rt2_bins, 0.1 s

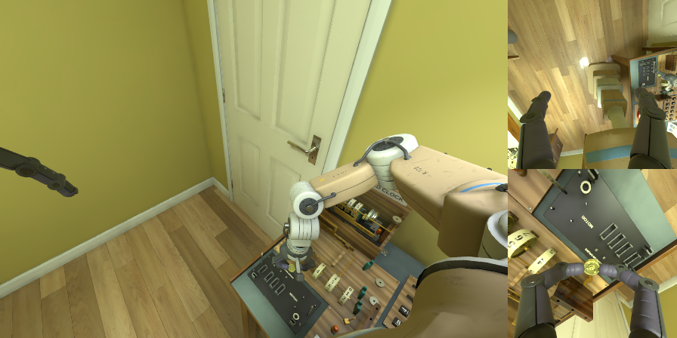R 285 -294 74, 0 0 -100, 57 82 0, 19, tips 0 -19 129, 0 16 130. L 400 160 530, 0 0 -100, 0 -100 0, 126, tips 0 75 146, 0 -74 147. Base. Head -30 40. Camera 89 -44 741, 66 -38 -65, -50 -87 0

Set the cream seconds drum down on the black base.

0 139 147 129 128 128 128 247 128 128 128 128 128 128 128 128 128 128 128 128 0 128 128 128 128 128 128 128 128 128 128 128
